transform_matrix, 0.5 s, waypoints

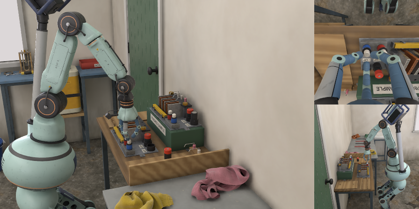R 289 -131 90, 2 1 -100, 51 86 2, 22, tips 0 -19 146, 17 10 146, -17 9 146. Base. Camera -87 -1645 782, 31 89 -33, 94 -33 -1
matrix: -0.861 0.509 0.020 0.289 0.509 0.861 0.014 -0.131 -0.010 0.023 -1.000 0.090; gripper: 0.022; thumb: 0.000 -0.019 0.146; index: 0.017 0.010 0.146; middle: -0.017 0.009 0.146
base: 0.000 0.000 0.000

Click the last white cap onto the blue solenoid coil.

matrix: -0.861 0.509 0.008 0.290 0.509 0.861 0.011 -0.130 -0.001 0.014 -1.000 0.087; gripper: 0.006; thumb: 0.000 -0.010 0.146; index: 0.010 0.005 0.147; middle: -0.010 0.006 0.146
